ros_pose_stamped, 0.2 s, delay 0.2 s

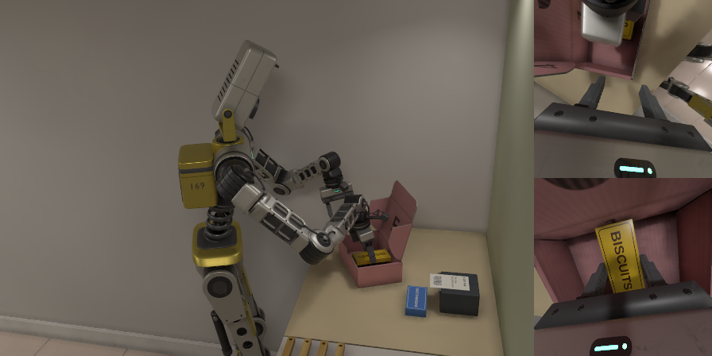R 490 -68 850, 26 1 -97, 6 -100 0, 57. L 417 44 946, 17 -17 -97, -99 -3 -16, 60. Base. Camera 47 -1762 1897, 6 92 -39, 99 -9 -6
right_pose: {position: {x: 0.4898, y: -0.0677, z: 0.8497}, orientation: {x: -0.991, y: -0.030, z: -0.130, w: 0.003}}
right_gripper: {position: 0.0566}
left_pose: {position: {x: 0.4170, y: 0.0436, z: 0.9458}, orientation: {x: 0.706, y: -0.698, z: 0.119, w: 0.002}}
left_gripper: {position: 0.0604}
base: {forward: 0.0000, left: 0.0000, turn_left: 0.000}

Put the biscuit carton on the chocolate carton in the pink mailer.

right_pose: {position: {x: 0.4900, y: -0.0678, z: 0.8319}, orientation: {x: -0.991, y: -0.029, z: -0.131, w: 0.005}}
right_gripper: {position: 0.0547}
left_pose: {position: {x: 0.4171, y: 0.0435, z: 0.9462}, orientation: {x: 0.706, y: -0.698, z: 0.119, w: 0.002}}
base: {forward: -0.0002, left: 0.0000, turn_left: 0.000}
